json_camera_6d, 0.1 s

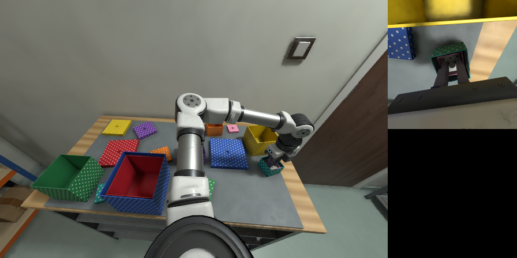R 345 153 609, -1 73 68, 96 -20 22, 18. Base. Camera 587, 0 -72 -69
{"arm": {"position": [0.345, 0.153, 0.609], "rotation": [-0.296, -0.652, 0.698, 0.955, -0.198, 0.220], "gripper": 0.018}, "base": [0.000, 0.000, 0.000]}

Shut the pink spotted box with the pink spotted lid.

{"arm": {"position": [0.344, 0.136, 0.595], "rotation": [-0.296, -0.652, 0.698, 0.955, -0.198, 0.220], "gripper": 0.018}, "base": [0.000, 0.000, 0.000]}
